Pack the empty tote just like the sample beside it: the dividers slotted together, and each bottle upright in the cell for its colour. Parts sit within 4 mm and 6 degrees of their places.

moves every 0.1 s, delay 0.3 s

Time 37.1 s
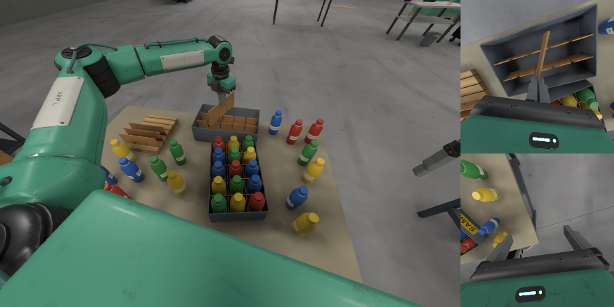C551 R618573293500600500595500468110e655534209 L491601403500600505582503442002e409542351 E518551

L535502498501483498500
L523503498501485498500
L513503499501488499500
L505502499
L501501499500498499500
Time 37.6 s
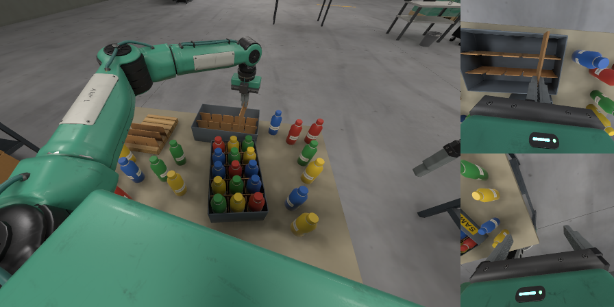C551 R618573293500600500595500468110e655534208 L515602403501600507596501473002e430542355 E518551

hold
L498499499500500500500
hold
hold
hold
hold
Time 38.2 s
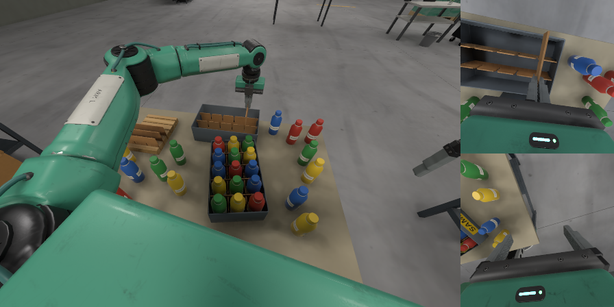C551 R618573293500600500595500468110e655534208 L517603402501600507598500481002e433543356 E518551

hold
L498499500
L497499500
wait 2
L499499499
hold
L498501499
L496504499
L496508499500499500500
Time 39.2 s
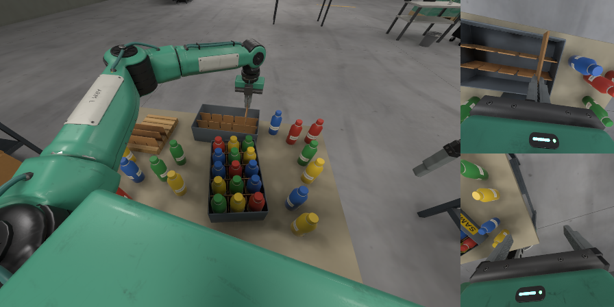C551 R618573293500600500595500468110e655534208 L517603403501600507598500481002e433543356 E518551

L498509499
L498506497
L498502494
L498501496499500500500
L499503499497500500500
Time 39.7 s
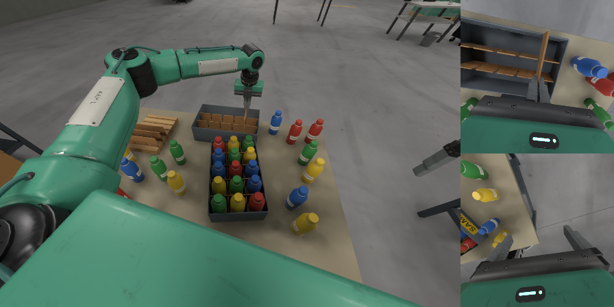C551 R618573293500600500595500468110e655534208 L516606402501600507598500482002e433545356 E518551

L499506500496500501500
L499508500496500501500e510504501
L499506499497500500500
hold
hold
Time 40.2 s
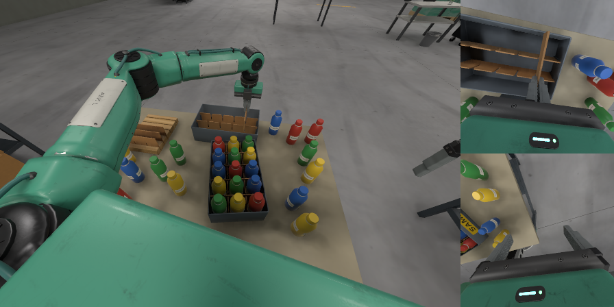C551 R618573293500600500595500468110e655534208 L516608402500600504598501482002e433546356 E518551

hold
L499510499498501501500
L499521501
L499527501
L499527500
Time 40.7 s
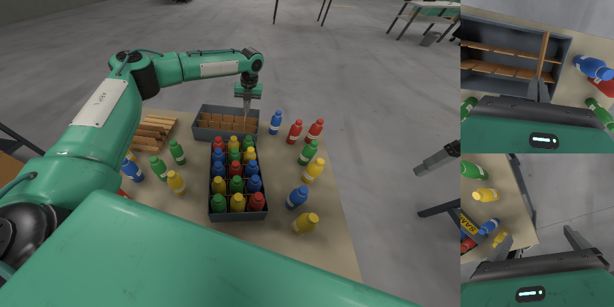C551 R618573293500600500595500468110e655534208 L516610402500600503598500482002e434546356 E518551

L498526499
L498525499e504511500
L499520500
L499514500
L499507499
